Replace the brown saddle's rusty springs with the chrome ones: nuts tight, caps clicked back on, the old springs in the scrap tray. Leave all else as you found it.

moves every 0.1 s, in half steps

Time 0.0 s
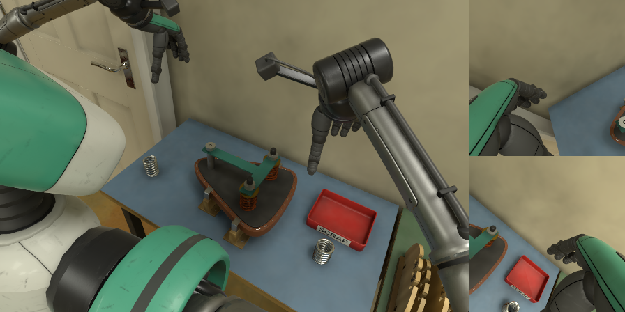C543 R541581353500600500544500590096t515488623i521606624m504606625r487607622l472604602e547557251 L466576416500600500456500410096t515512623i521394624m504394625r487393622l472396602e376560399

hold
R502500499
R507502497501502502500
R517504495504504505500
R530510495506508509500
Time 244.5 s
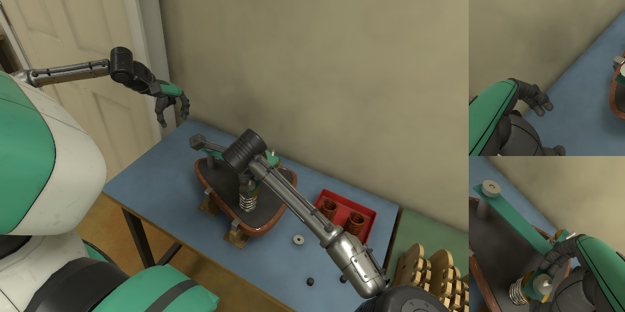C543 R512629374500600500535500594041t515518625i524574625m507574626r490540566l479539559e556595284 L460623428500600500429500429050t515486624i524421626m507421625r490460566l478461560e359584394

hold
R501500504t500501500
R504498511
R501498519
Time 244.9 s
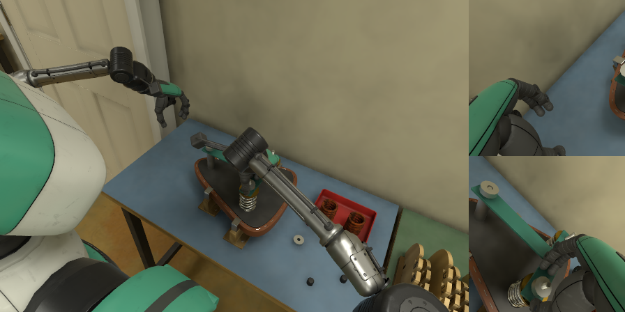C543 R513629375500600500535500594040t515519625i524574625m507574626r490540566l479539559e556595285 L460623428500600500429500429050t515486624i524421626m507421625r490460566l478461560e359584394

R488498529
R486500536
R496500540t501504499
R516500537t501507499
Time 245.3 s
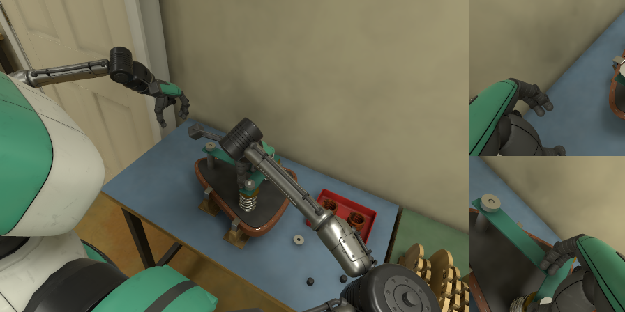C543 R511628381500600500535500594046t516513625i524574625m507574626r490540566l479539559e554596291 L460623428500600500429500429050t515486624i524421626m507421625r490460566l478461560e359584394

R533500524t499509499
R541500505t497508499
R540500482t494506499
R525502466t493501500
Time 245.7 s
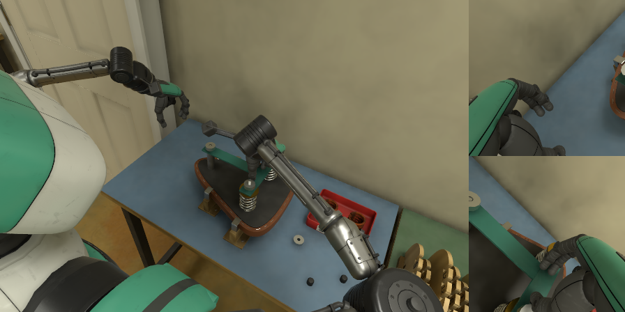C543 R518628383500600500535500593032t517527623i524574625m507574626r490540566l479539559e554596289 L460623428500600500429500429050t515486624i524421626m507421625r490460566l478461560e359584394

R505502457t494497501
R483502457t496493501e508494471 L499498498
R463502461t499490502e504494483
R458504469t501486502
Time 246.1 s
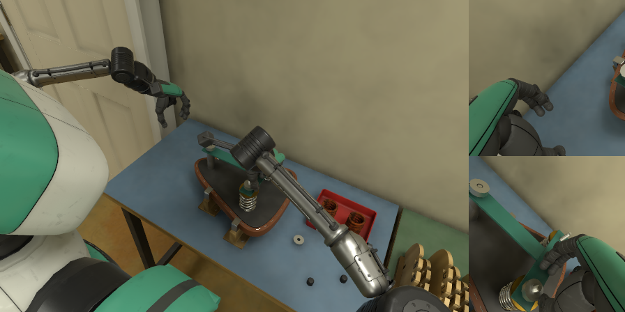C543 R515629375500600500535500594034t508524623i524574625m507574626r490540566l479539559e556595284 L461623428500600500429500429050t515486624i524421626m507421625r490460566l478461560e359584394

R471502481t506486502
Rt505495501
Rt503500500
R502500499t501503500
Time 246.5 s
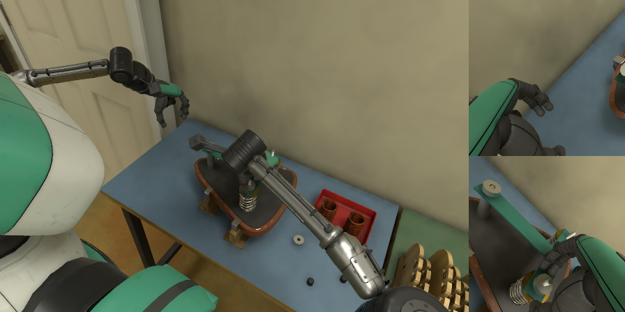C543 R512629374500600500535500594042t515517625i524574625m507574626r490540566l479539559e556595284 L460623428500600500429500429050t515486624i524421626m507421625r490460566l478461560e359584394

hold
hold
R499500498t500501500
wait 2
R500500500500458500500t500503500i500499501m500497500
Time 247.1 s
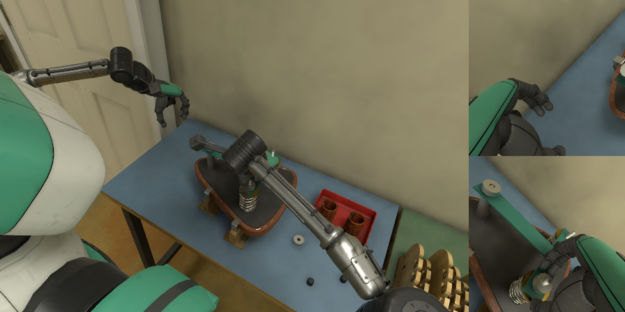C543 R512629374500600500535500594040t515519625i524574625m507574626r490540566l479539559e556595283 L460623428500600500429500429050t515486624i524421626m507421625r490460566l478461560e359584394

R500502500500418500500t500508500i500493501m500492500
R502500499501402502500t500512500i500488500m500488500
R501500497501406504500t500512500i500486500m500487500
R501500502501438504500t500502499i500497499m500499499
